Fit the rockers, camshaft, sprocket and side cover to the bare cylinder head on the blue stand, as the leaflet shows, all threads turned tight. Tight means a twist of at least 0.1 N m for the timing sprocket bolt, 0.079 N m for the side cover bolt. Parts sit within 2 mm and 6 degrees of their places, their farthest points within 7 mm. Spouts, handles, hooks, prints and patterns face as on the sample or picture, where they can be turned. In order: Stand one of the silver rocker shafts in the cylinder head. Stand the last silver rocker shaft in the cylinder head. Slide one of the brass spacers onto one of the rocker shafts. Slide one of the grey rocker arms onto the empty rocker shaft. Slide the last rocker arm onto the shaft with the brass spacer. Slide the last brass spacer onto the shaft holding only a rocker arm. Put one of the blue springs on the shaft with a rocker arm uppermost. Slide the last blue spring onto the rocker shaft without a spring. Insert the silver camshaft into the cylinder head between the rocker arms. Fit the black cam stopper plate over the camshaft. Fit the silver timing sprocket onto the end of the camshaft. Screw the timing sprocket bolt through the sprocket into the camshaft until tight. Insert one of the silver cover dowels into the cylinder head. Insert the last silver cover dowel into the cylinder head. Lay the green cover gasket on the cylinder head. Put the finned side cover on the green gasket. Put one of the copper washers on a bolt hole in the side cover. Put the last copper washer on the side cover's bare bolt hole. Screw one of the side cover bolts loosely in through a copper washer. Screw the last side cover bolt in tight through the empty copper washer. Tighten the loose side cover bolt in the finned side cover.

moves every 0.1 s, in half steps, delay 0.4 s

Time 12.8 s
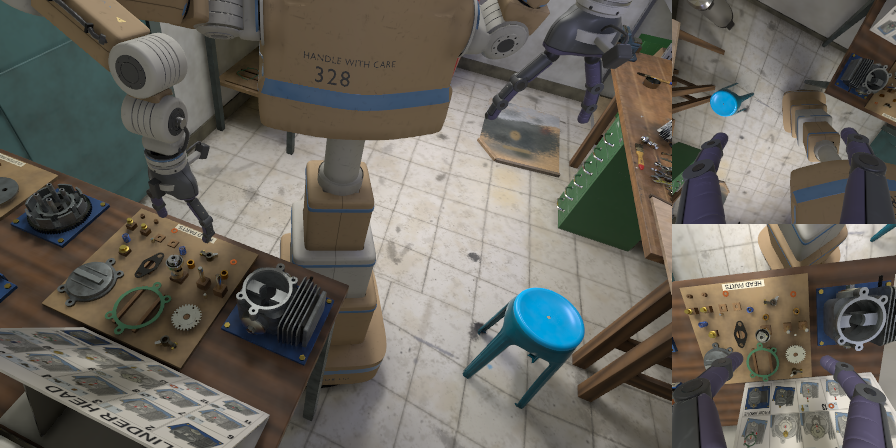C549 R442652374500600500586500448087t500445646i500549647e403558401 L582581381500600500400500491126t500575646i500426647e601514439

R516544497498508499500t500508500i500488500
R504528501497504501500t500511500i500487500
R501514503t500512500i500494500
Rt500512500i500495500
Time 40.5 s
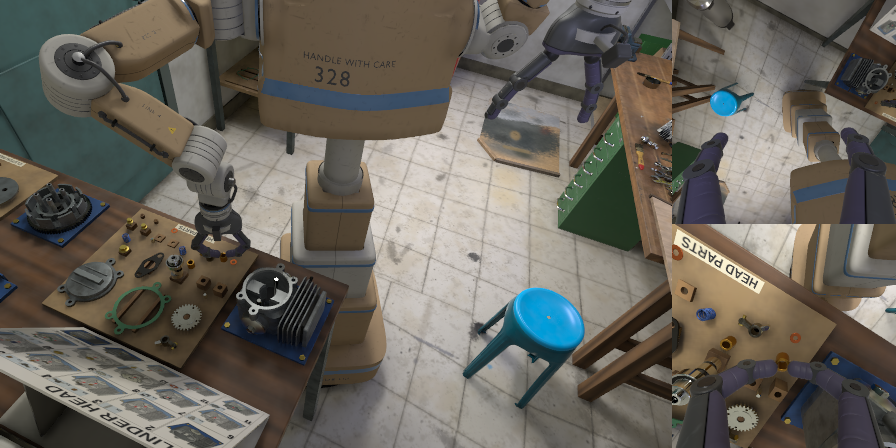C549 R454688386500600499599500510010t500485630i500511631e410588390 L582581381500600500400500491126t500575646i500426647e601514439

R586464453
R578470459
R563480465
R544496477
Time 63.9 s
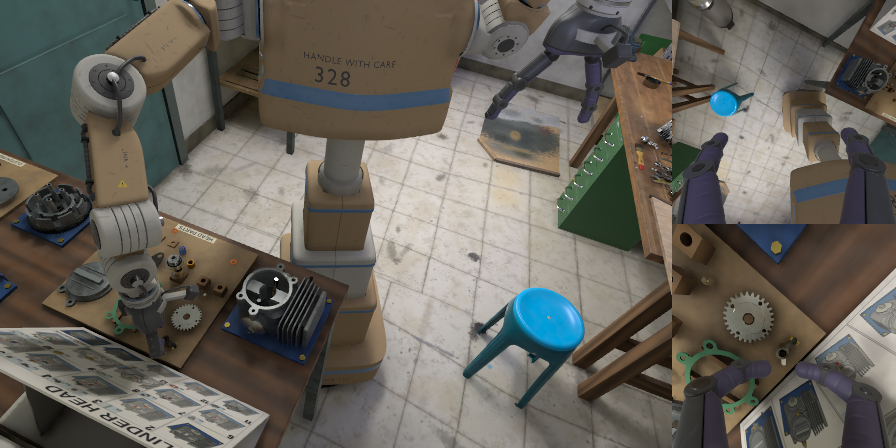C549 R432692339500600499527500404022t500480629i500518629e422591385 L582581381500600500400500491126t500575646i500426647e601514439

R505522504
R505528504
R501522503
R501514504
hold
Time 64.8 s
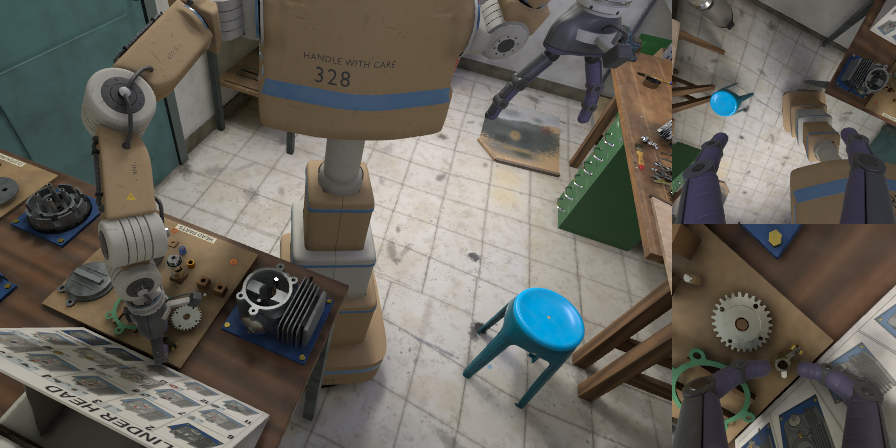C549 R433698339500600500527500404026t500478630i500521630e424596384 L582581381500600500400500491126t500575646i500426647e601514439

Ri500495500
Rt500503500i500495500
Ri500495500
Rt500503500i500495500
Rt500503500i500495500
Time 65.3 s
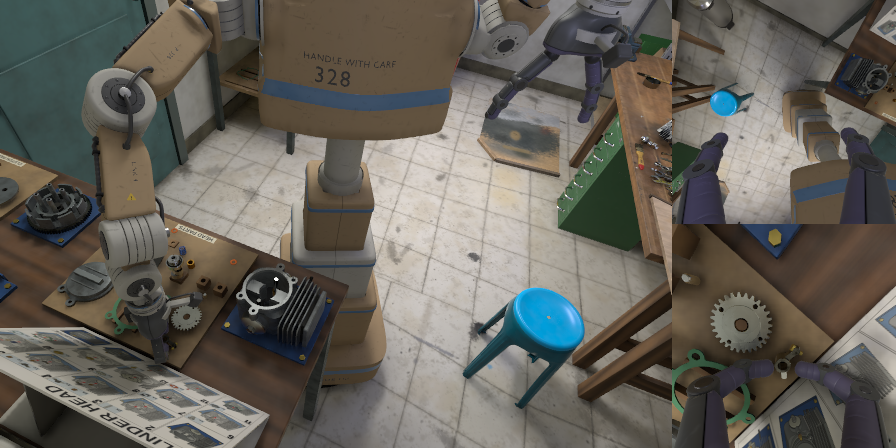C549 R433698339500600500527500404019t500482630i500518631e424596384 L582581381500600500400500491126t500575646i500426647e601514439

Rt500501499i500498499
Rt500503497i500493496
Rt500506495i500489493
Rt500507495i500488493
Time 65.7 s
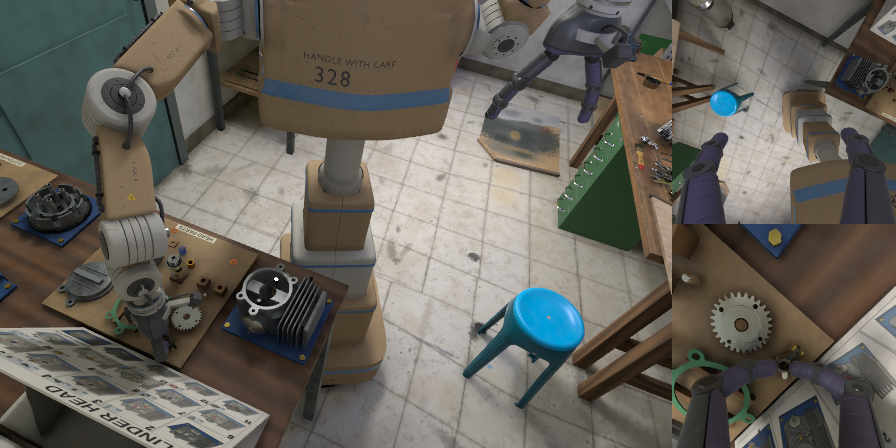C549 R433698339500600499527500404011t500485631i500513631e424596384 L582581381500600500400500491126t500575646i500426647e601514439

Rt500509495i500487492
hold
hold
R502478505
R508460507
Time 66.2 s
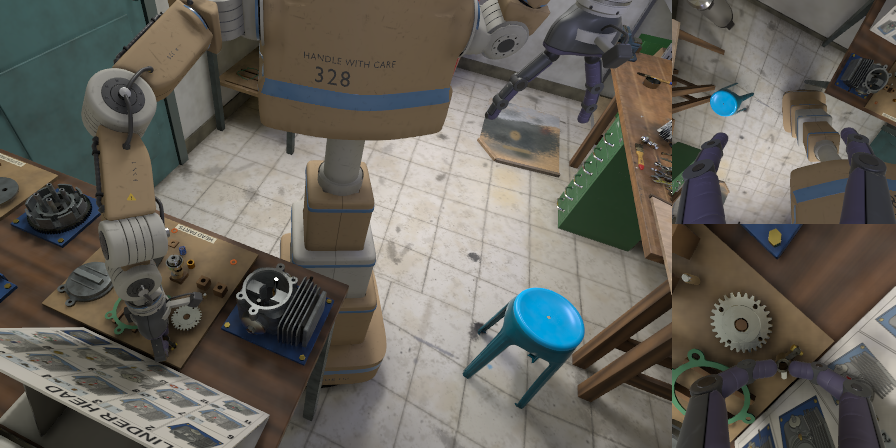C549 R433698339500600500527500404011t500485630i500512631e424596384 L582581381500600500400500491126t500575646i500426647e601514439

R530444519
R554436533500502500500
R572432544500504500500
R583436548e501464498
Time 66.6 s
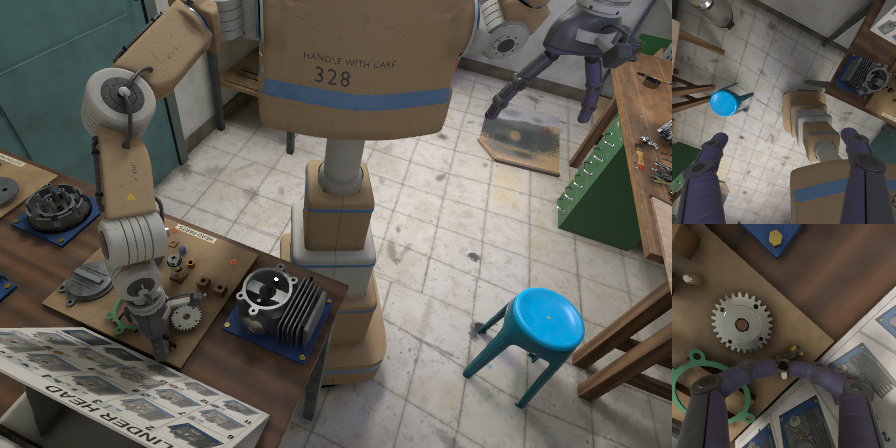C549 R433697339500600499527500404011t500485630i500513631e424595384 L582581381500600500400500491126t500575646i500426647e601514439

R586440551503504499500e513464492
R586444551
R590452552
R594462553502504501500
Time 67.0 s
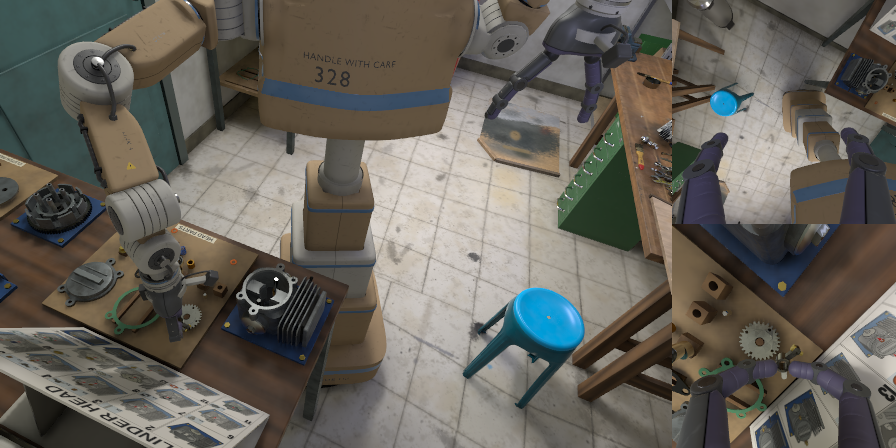C549 R442685345500600499526499403011t500485630i500513631e418587386 L582581381500600500400500491126t500575646i500426647e601514439

R597468557
R593470555e560474480
R582476550501502498500e560472485
R569486541500504500500
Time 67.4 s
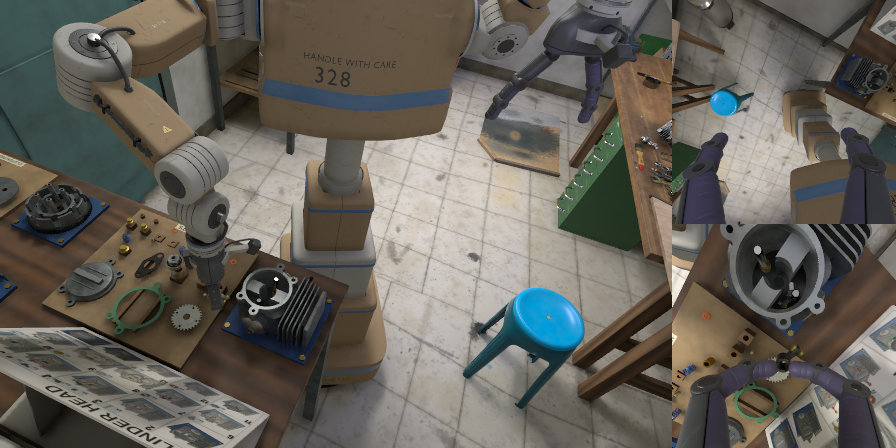C549 R460674355500600499524499403011t500485630i500513631e421581384 L582581381500600500400500491126t500575646i500426647e601514439

R540506526
R513520511
R501516503501500498500
hold
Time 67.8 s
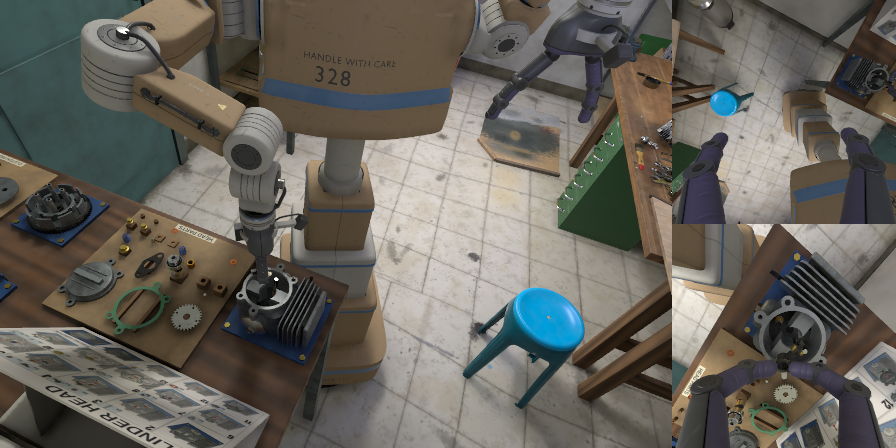C549 R479668366500600499522499403011t500485630i500513631e433576380 L582581381500600500400500491126t500575646i500426647e601514439

hold
hold
hold
hold
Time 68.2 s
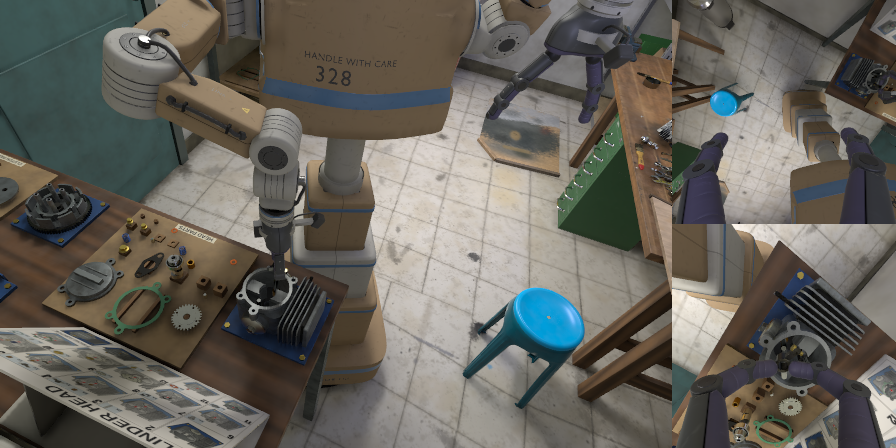C549 R484671369500600499521499402011t500485630i500513631e438578379 L582581381500600500400500491126t500575646i500426647e601514439

R497498501
hold
hold
R499498502
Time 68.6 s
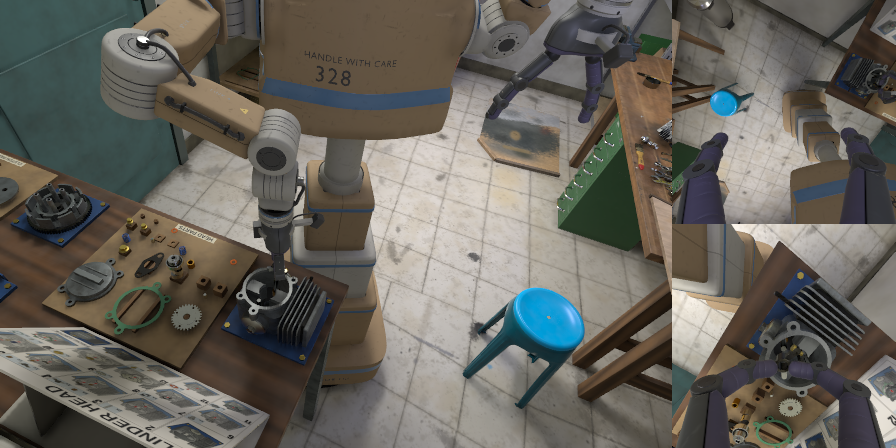C549 R484671369500600499521499402011t500485630i500513631e438579379 L582581381500600500400500491126t500575646i500426647e601514439

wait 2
R499514502502502501500
R499528502503502499500
R499534502
R499530502
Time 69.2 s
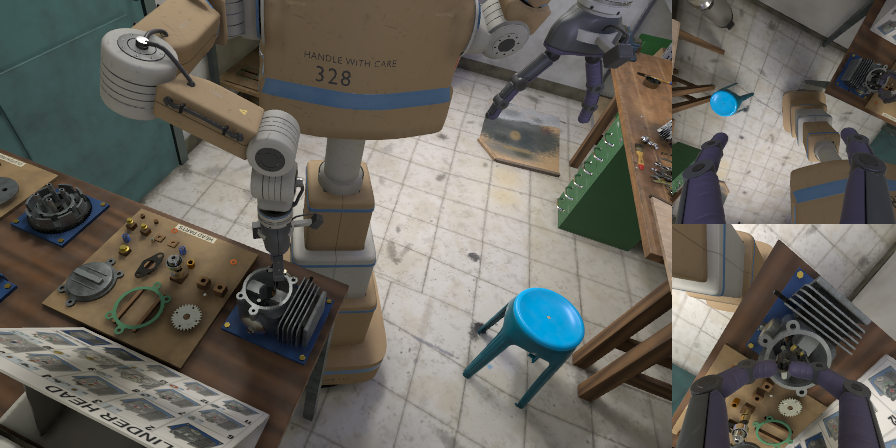C549 R484671368500600499521499402011t500485630i500513631e437579379 L582581381500600500400500491126t500575646i500426647e601514439

R501518503
hold
hold
hold
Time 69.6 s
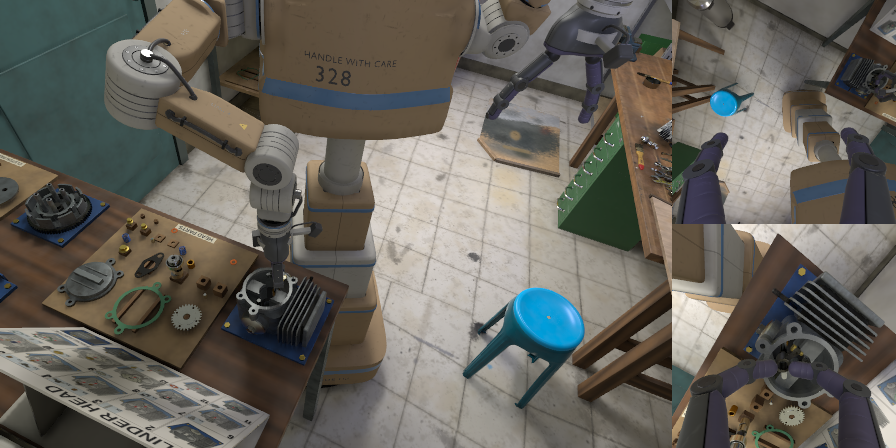C549 R484678368500600501520501402011t500485630i500513631e438582379 L582581381500600500400500491126t500575646i500426647e601514439

R499506502
R499512502
R499508502
hold
hold
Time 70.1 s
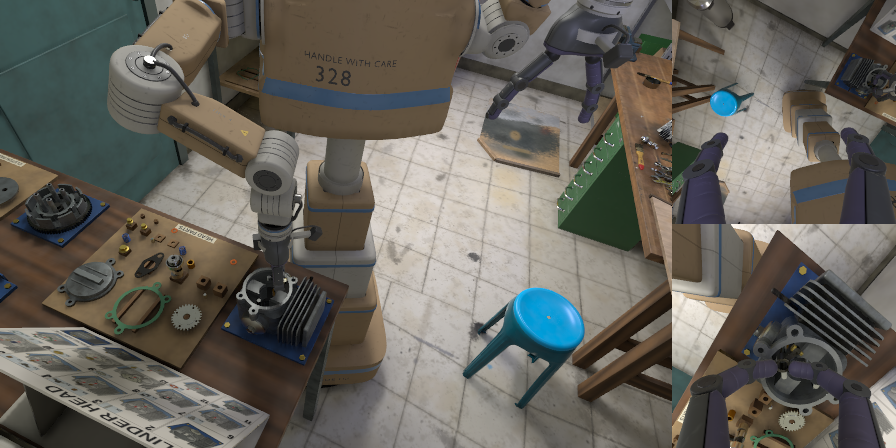C549 R484679368501600501520500402011t500485630i500513631e438584379 L582581381500600500400500491126t500575646i500426647e601514439

Rt500506496i500490494
Rt500502499i500496498
Rt500499500i500501500
Rt500497500i500503500
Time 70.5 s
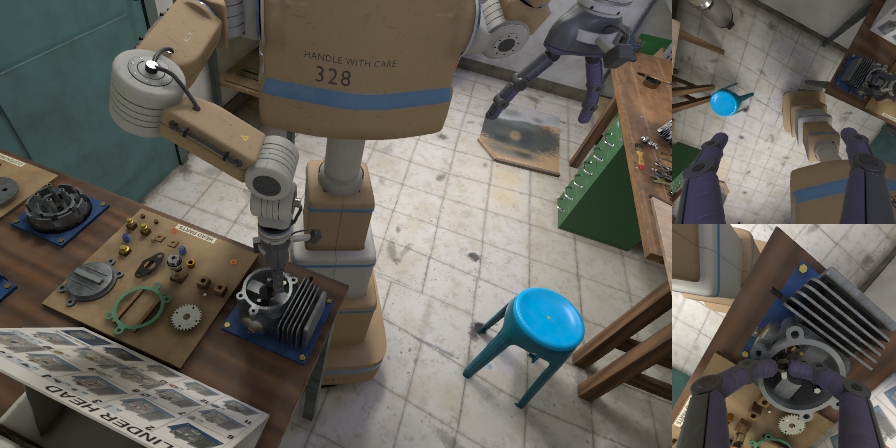C549 R484681368501600501520500402011t500485630i500513631e438586379 L582581381500600500400500491126t500575646i500426647e601514439

Rt500496500i500504500
Rt500498500i500504500
hold
hold
R499496504
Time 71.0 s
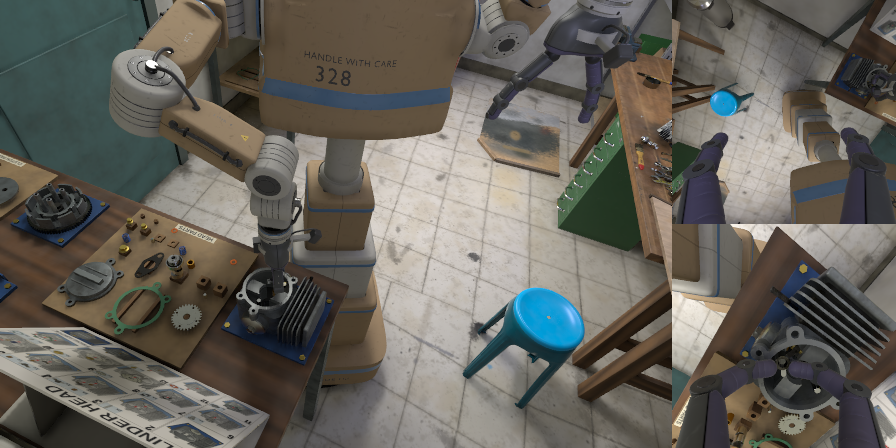C549 R484681368501600501520500402013t500484630i500513631e438586379 L582581381500600500400500491126t500575646i500426647e601514439

R499486504
R497472501t500501500
R486464491
R474464483
R464470477e477474507
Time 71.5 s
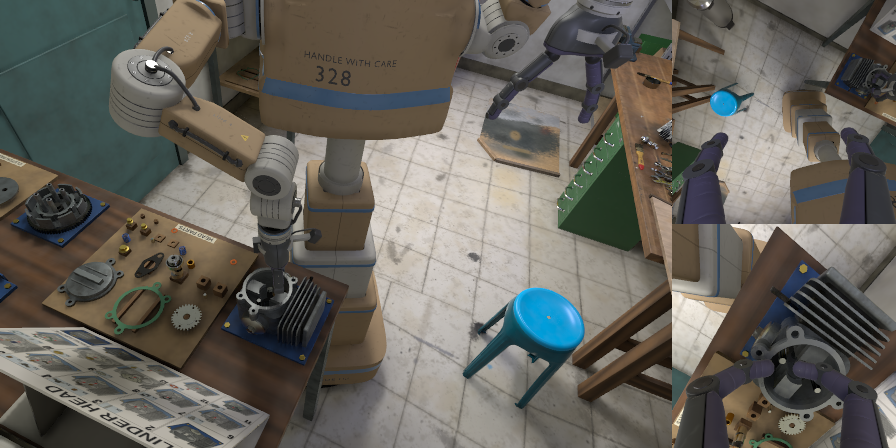C549 R484681368501600501520500402019t500482630i500517631e438585379 L582581381500600500400500491126t500575646i500426647e601514439

R462478474
R469484479
R477488486
R487492494
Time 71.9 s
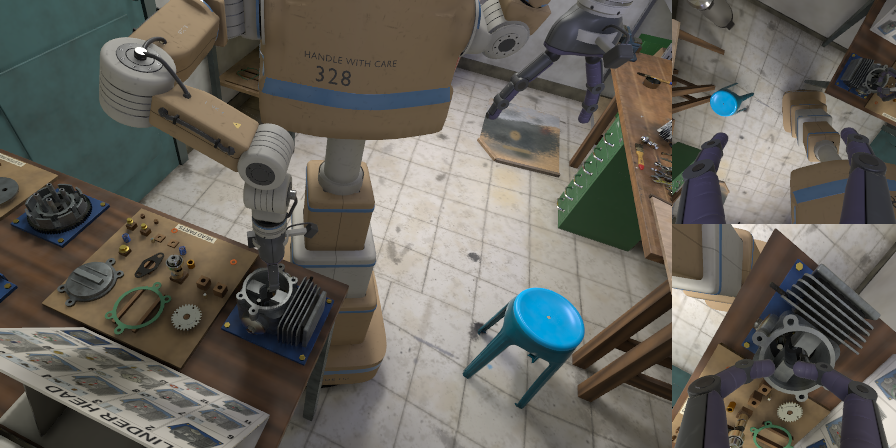C549 R481675366501600500520500402018t500483630i500517631e435581380 L582581381500600500400500491126t500575646i500426647e601514439

hold
hold
hold
R496484507500496500500t500496500i500504500
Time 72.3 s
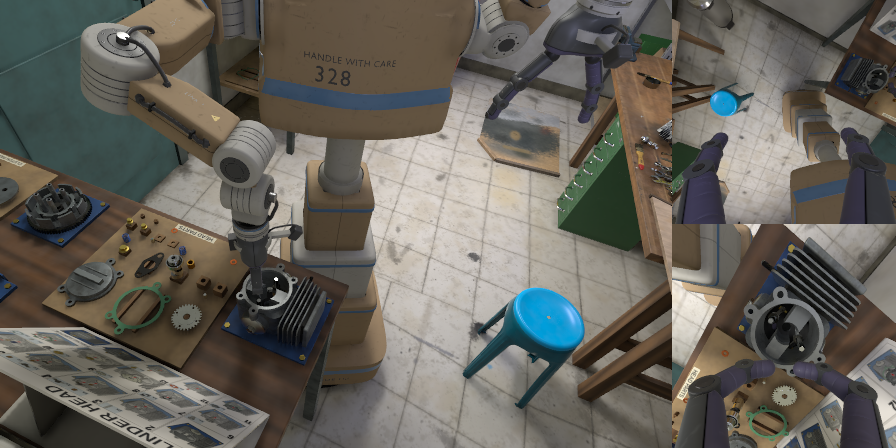C549 R475672361501600501520500402018t500483630i500517631e431578381 L582581381500600500400500491126t500575646i500426647e601514439

R487474513500490500500
R459486528500474500500
R431510546500460500500
R415524557500450500500
R410526560500446500500e425506540
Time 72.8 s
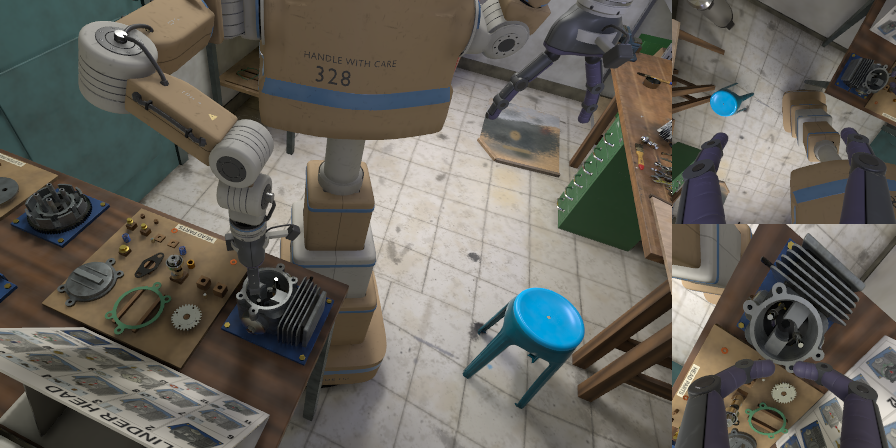C549 R474671361501600501521500402019t500482630i500518631e430577381 L582581381500600500400500491126t500575646i500426647e601514439

R410526560499446502500
R410526560499444502500
R411528560500444500500
R420534555500448500500
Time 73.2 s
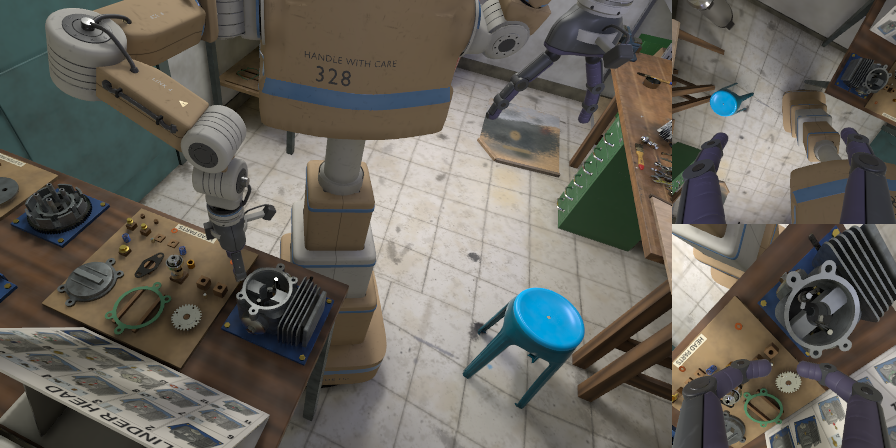C549 R461671369500600500546500411026t500479631i500521631e417577386 L582581381500600500400500491126t500575646i500426647e601514439

R442550539500452500500e456542548
R470560519499458502500e483544519
R491552508499472502500e503534499
R501536503498486499500e509516492
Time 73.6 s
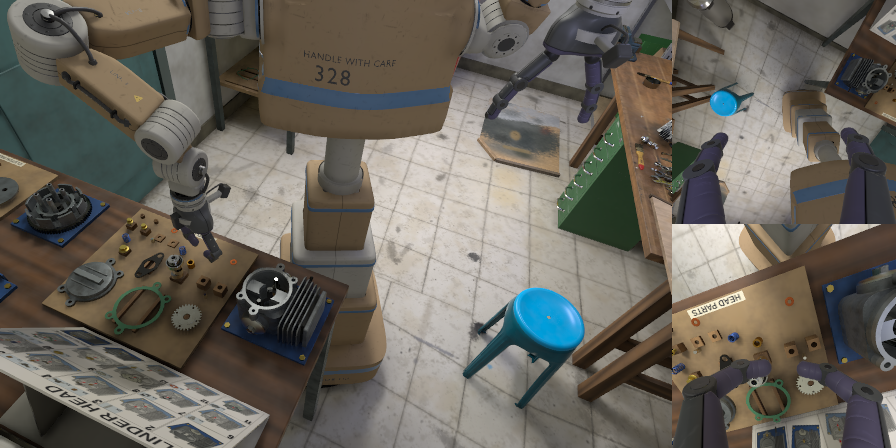C549 R442678381500600500577500436026t500479631i500521631e400579398 L582581381500600500400500491126t500575646i500426647e601514439

R504518501e506510496
hold
R501496503499500502500
hold
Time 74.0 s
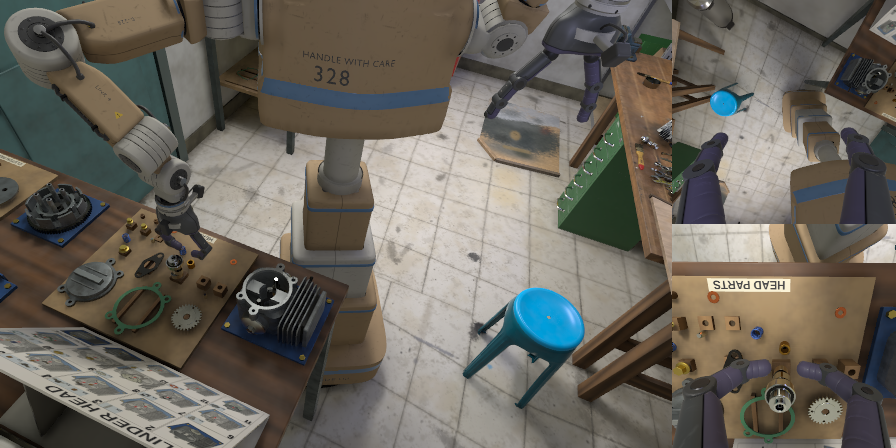C549 R433690386500600500592500461026t500479631i500521631e394587404 L582580381500600500400500491126t500575646i500426647e601514438

R501496503500500500500
hold
hold
hold
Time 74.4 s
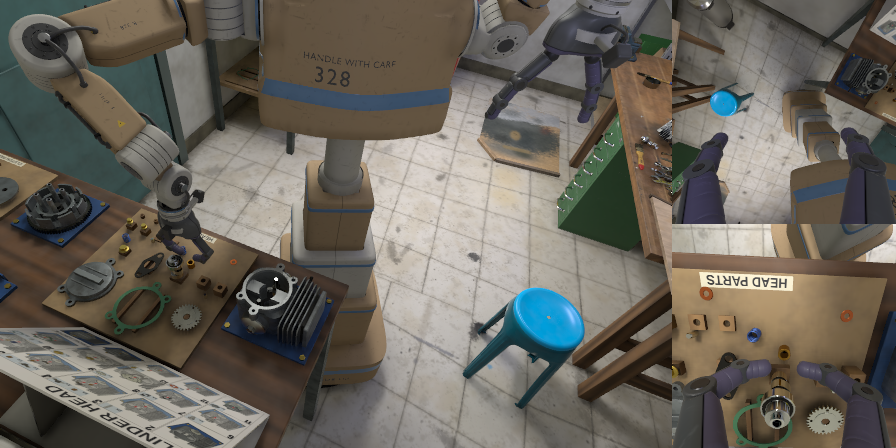C549 R434692386500600499593500463026t500479631i500521631e395588404 L582581381500600500400500491126t500575646i500426647e601514439

hold
hold
R504496501
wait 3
R503512503
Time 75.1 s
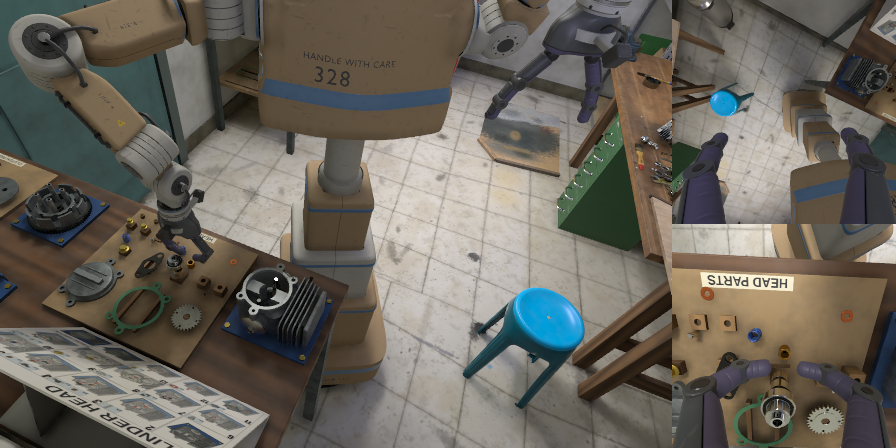C549 R434692386500600499593500463026t500479631i500521631e395588404 L582581381500600500400500491126t500575646i500426647e601514439

R503526503
R501528503
R501524503
R501514503
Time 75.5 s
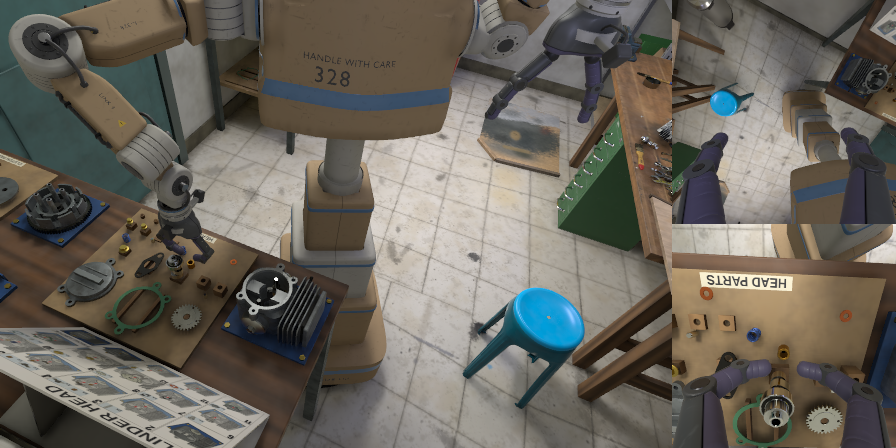C549 R434692386500600499593500463026t500479631i500521631e395588404 L582581381500600500400500491126t500575646i500426647e601514439

hold
hold
hold
Rt500507500i500495500
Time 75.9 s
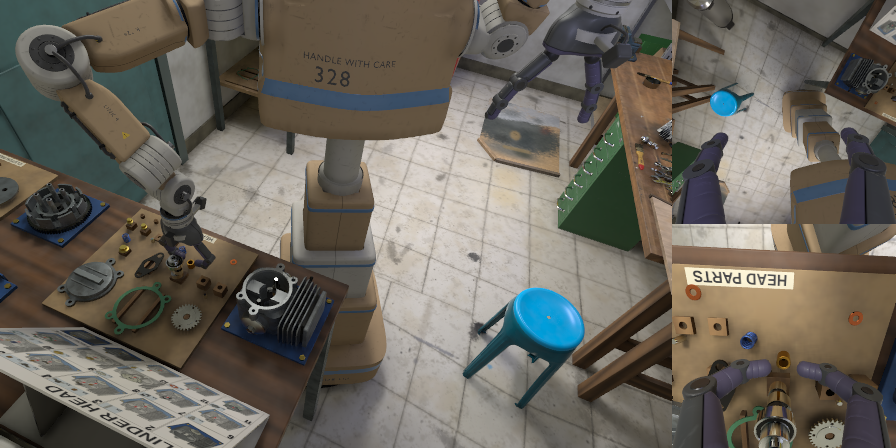C549 R434698386500600500593500463026t500479631i500521631e396592403 L582581381500600500400500491126t500575646i500426647e601514439

hold
Ri500495500
Rt500503500i500495500
Ri500495500
Rt500502500i500495500
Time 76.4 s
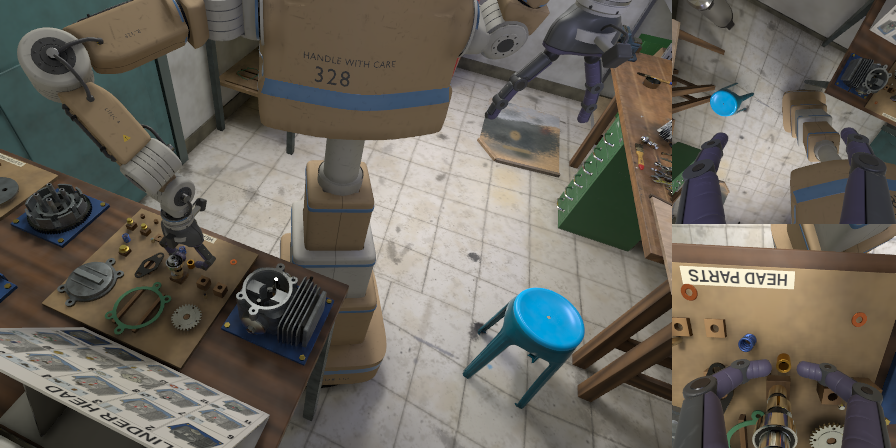C549 R434699386500600500593500463023t500480631i500520631e396592403 L582581381500600500400500491126t500575646i500426647e601514439

Rt500500498i500497498
Rt500502497i500495496
hold
Rt500504499i500495498
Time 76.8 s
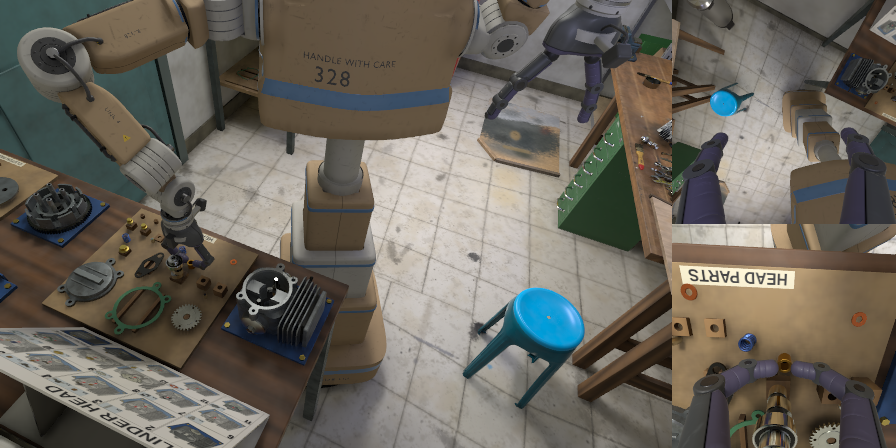C549 R434699386500600499593500463012t500486631i500514631e396592403 L582581381500600500400500491126t500575646i500426647e601514439

Rt500504499i500494498
Rt500505498i500493497
Ri500492496
R503488503
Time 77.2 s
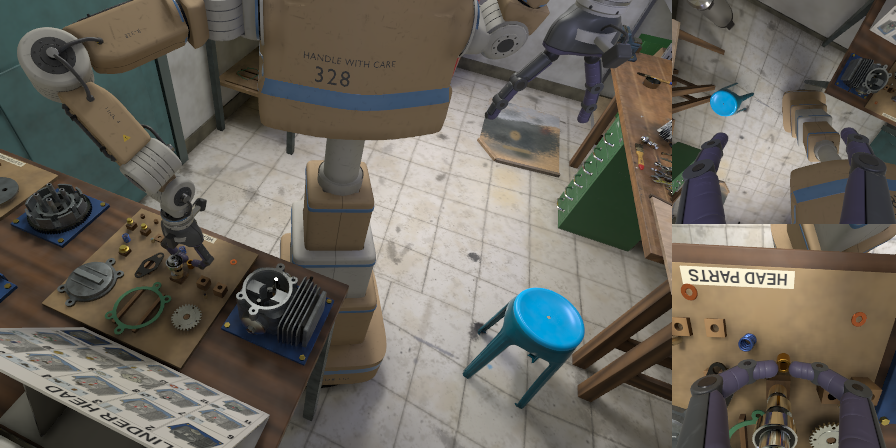C549 R434699386500600500593500463010t500486629i500513630e396592403 L582581381500600500400500491126t500575646i500426647e601514439

R503472503t500506497i500490495
R502446501
R504420501t500507496i500488494
R520412490t500508495
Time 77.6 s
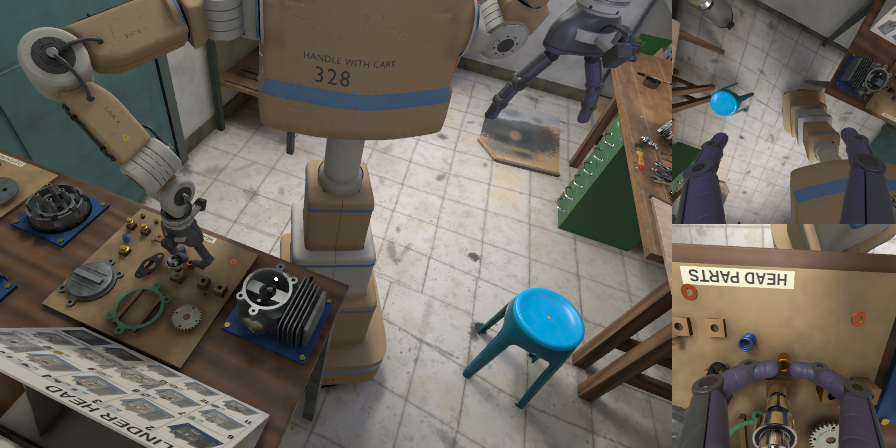C549 R434698386500600500593500463010t500486630i500513630e396592403 L582581381500600500400500491126t500575646i500426647e601514439

R549426468e533458459
R573444449
R587460439
R589472440
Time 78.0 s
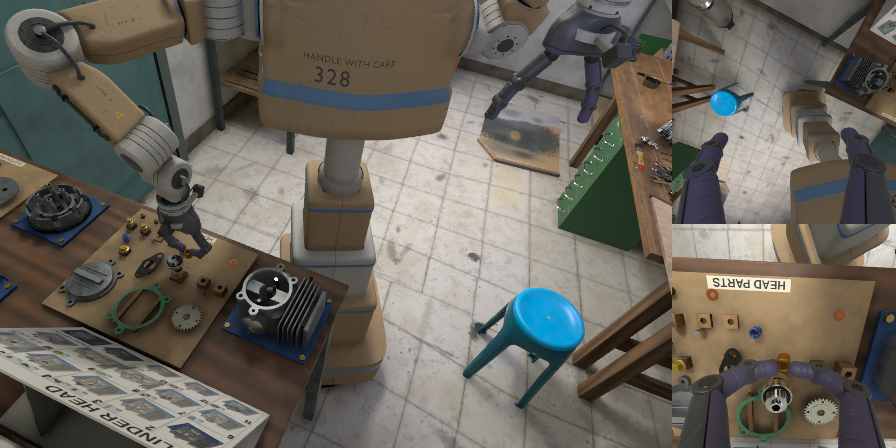C549 R434686386500600499593499463010t500486630i500513631e394587405 L582581381500600500400500491126t500575646i500426647e601514439

R590474440
R590474440
R590472440
R583476444e592486466
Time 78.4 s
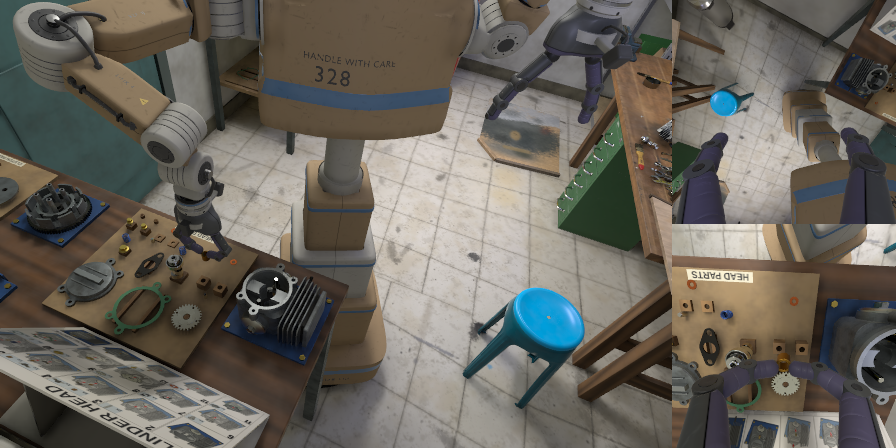C549 R450676375500600500593500463010t500486630i500513631e404580394 L582581381500600500400500491126t500575646i500426647e601514438

R570484450
R550496464
R524516485
R505520498
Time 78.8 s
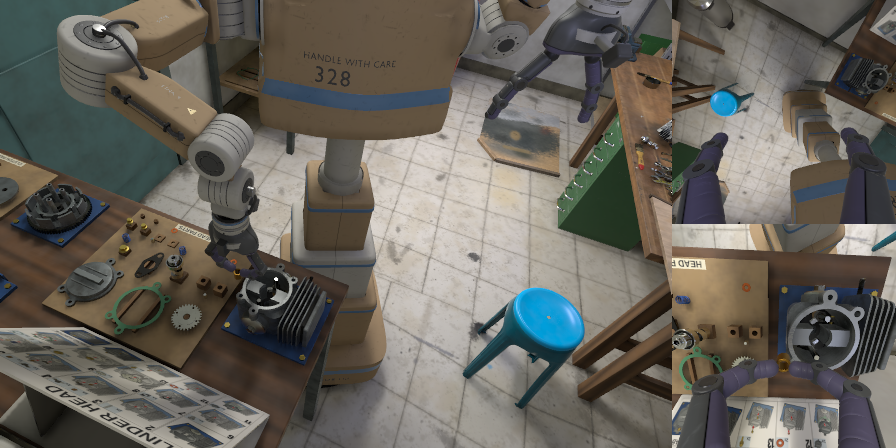C549 R468671362500600500593500463010t500486630i500513631e423578383 L582581381500600500400500491126t500575646i500426647e601514439

hold
hold
hold
hold
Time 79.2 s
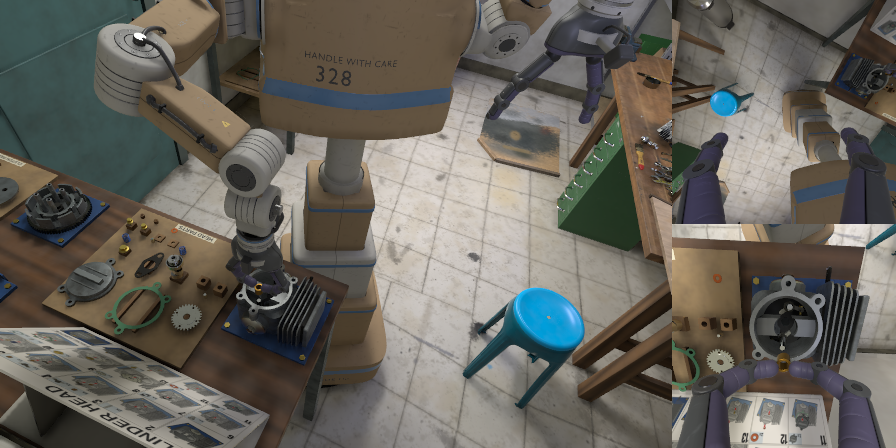C549 R477672355500600500593500463010t500486630i500513631e436577380 L582581381500600500400500491126t500575646i500426647e601514439

hold
hold
R497498503
hold
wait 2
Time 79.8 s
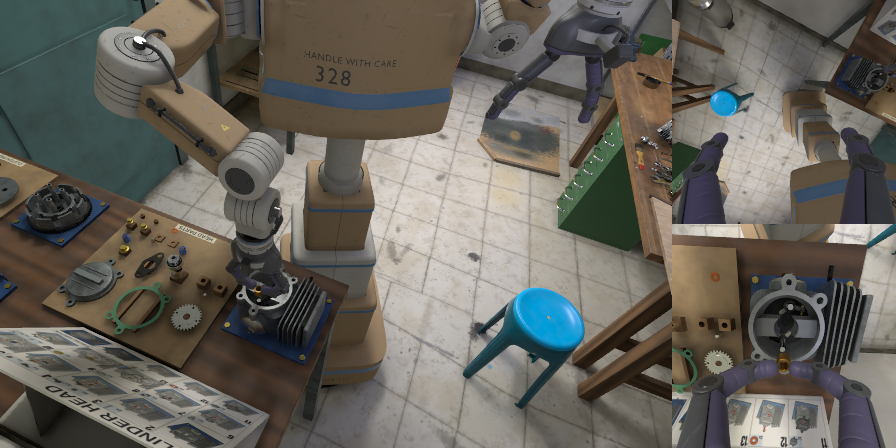C549 R477673355500600500593500463010t500486630i500513631e436579380 L582581381500600500400500491126t500575646i500426647e601514439

R501510503
R501522504
R499528504
R499524504i500487493
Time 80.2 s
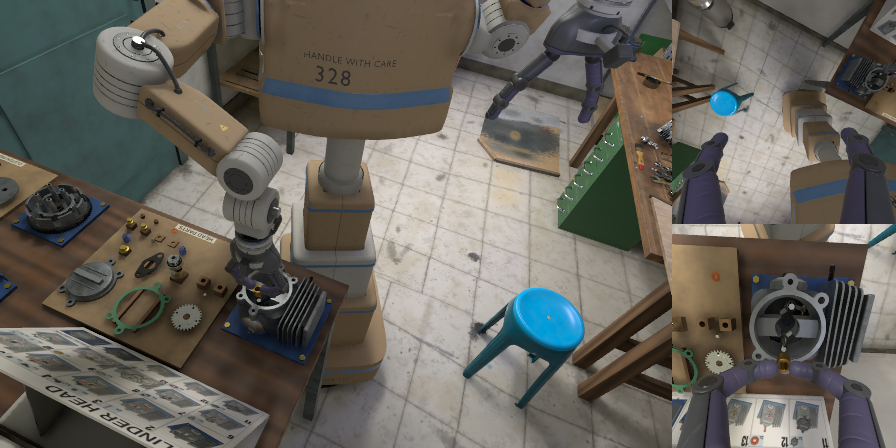C549 R477673355500600499593500463010t500486630i500513631e435579380 L582581381500600500400500491126t500575646i500426647e601514439

R501512503
hold
hold
hold
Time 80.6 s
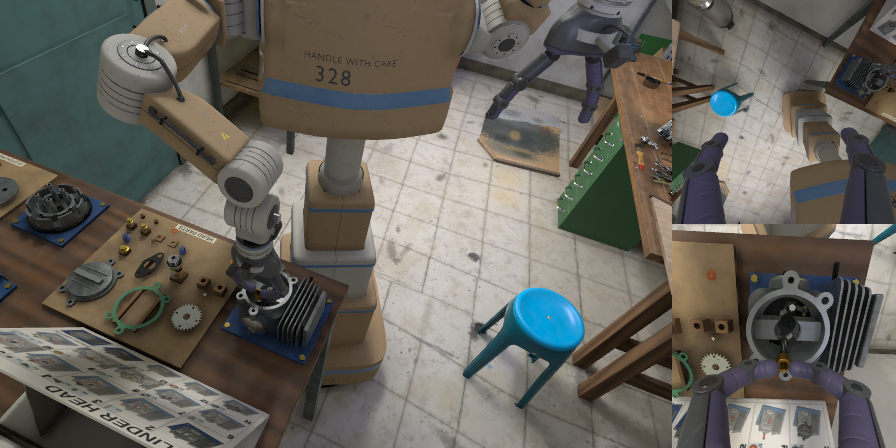C549 R477677355500600500593500463010t500486630i500513631e436581380 L582581381500600500400500491126t500575646i500426647e601514439

R499502502
R499508502
R499510502
R499508502
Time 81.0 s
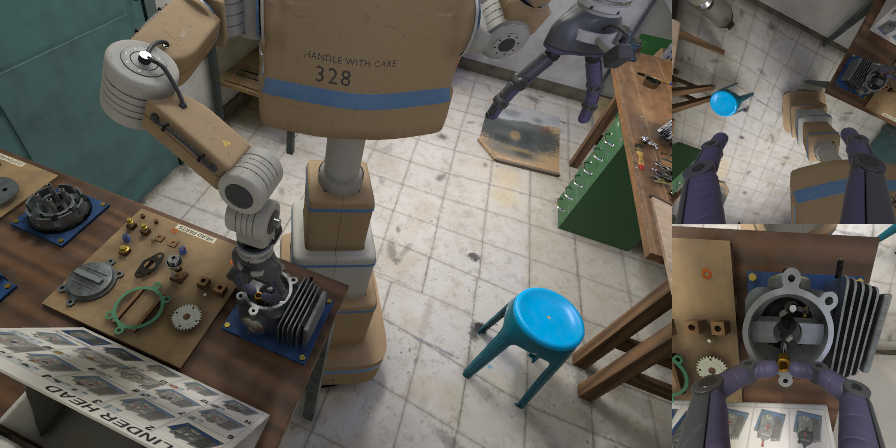C549 R477679355500600500593500463010t500486630i500513631e436583380 L582581381500600500400500491126t500575646i500426647e601514439

hold
hold
hold
Rt500504498i500493497
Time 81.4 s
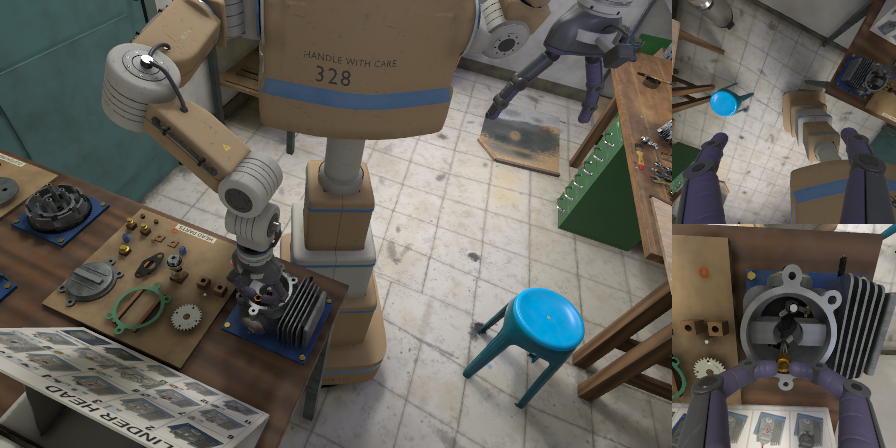C549 R477681355500600500593500463010t500486630i500513631e437584379 L582581381500600500400500491126t500575646i500426647e601514439

Rt500501500i500499500
Rt500498500i500502500
Rt500496500i500504500
Ri500505500
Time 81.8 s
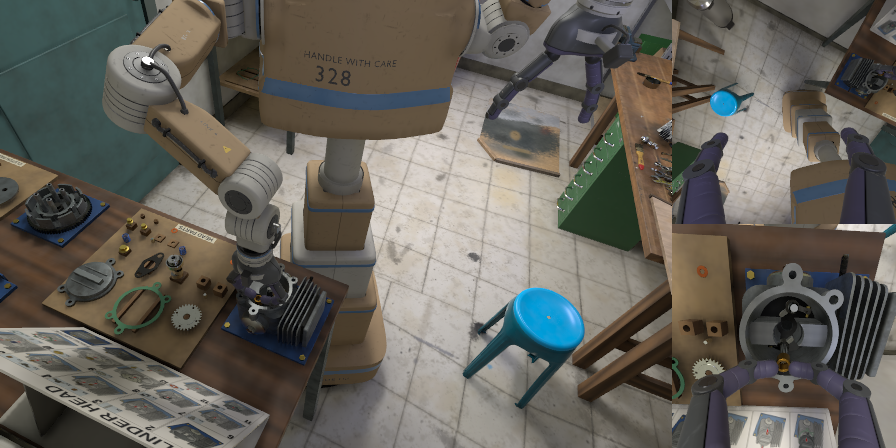C549 R477681355500600499593500463010t500486630i500513631e437584379 L582581381500600500400500491126t500575646i500426647e601514439

hold
hold
hold
R499492504
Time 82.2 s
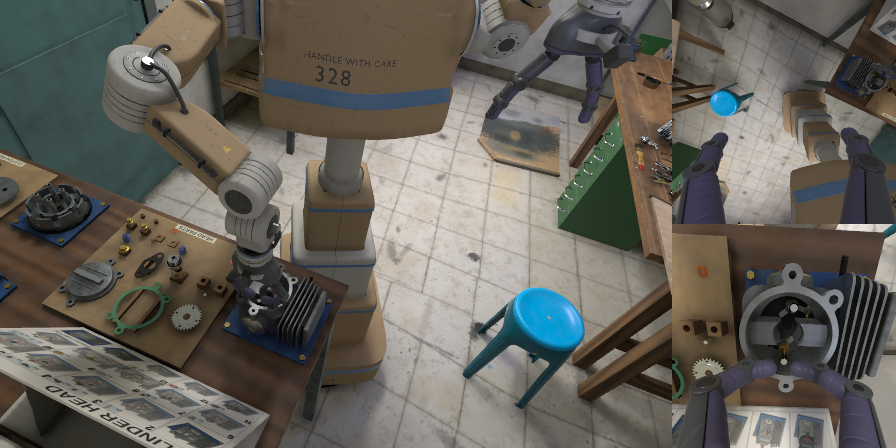C549 R477681355500600499593500463015t500483630i500515631e437584379 L582581381500600500400500491126t500575646i500426647e601514439

R499480504
R501472503
R501472503
R501480503
R499488502
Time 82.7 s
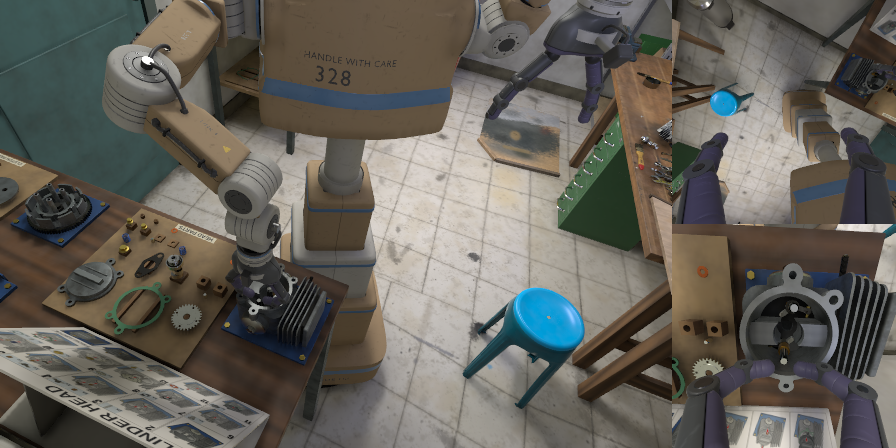C549 R477681355500600499593500463019t500482630i500517631e437584380 L582581381500600500400500491126t500575646i500426647e601514439

hold
hold
hold
R498484506t500497500i500503500
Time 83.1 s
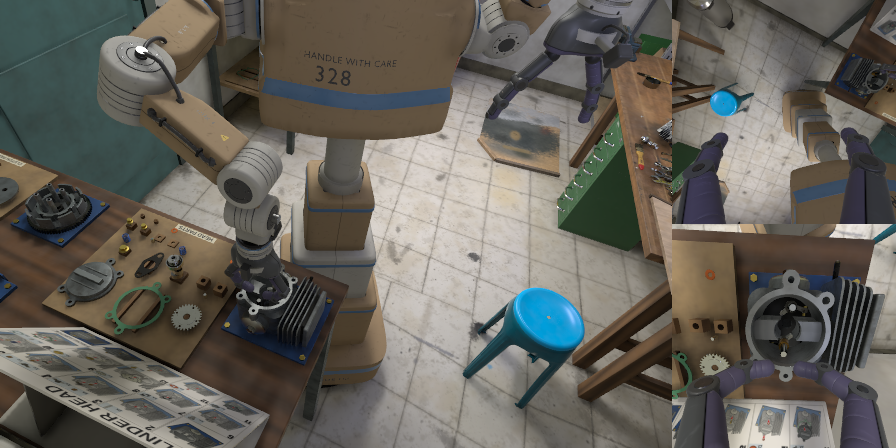C549 R477676355500600499593500463019t500482630i500517631e436581380 L582581381500600500400500491126t500575646i500426647e601514439

R492472510
R471480528
R446498547e444490517
R429508558e430498525
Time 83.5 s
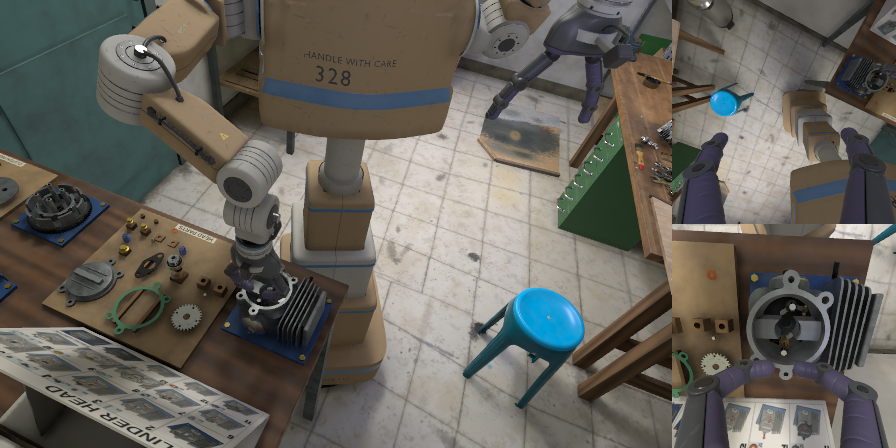C549 R477676355500600500593500463019t500482630i500518631e436581380 L582581381500600500400500491126t500575646i500426647e601514439

R423510562i500500499
R420512568
R420510568
R422510566
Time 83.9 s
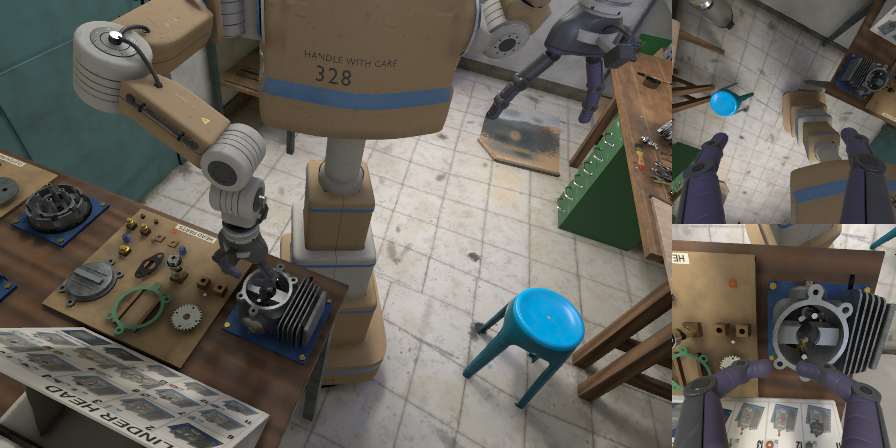C549 R469673362500600499593500463024t500479630i500520631e428578382 L582581381500600500400500491126t500575646i500426647e601514439

R423512564
R423512564
R425512563
R427514564
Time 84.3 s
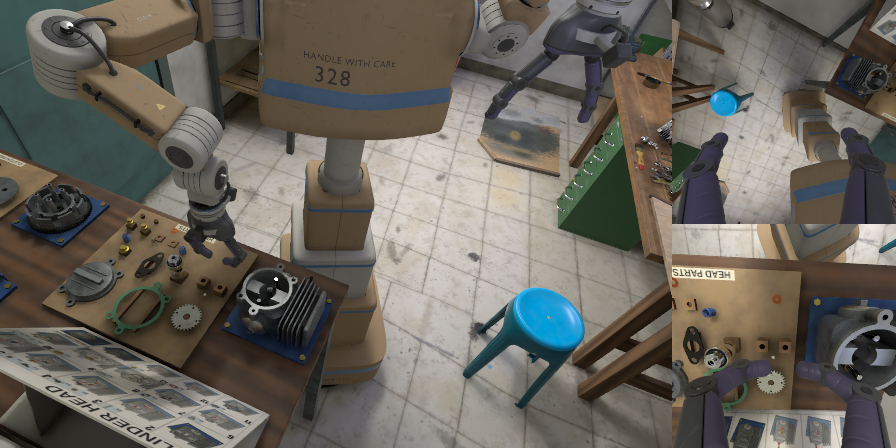C549 R452676375500600499593499463024t500479630i500520630e410580390 L582581381500600500400500491126t500575646i500426647e601514439

R433520559
R452536541
R476548521
R493542508
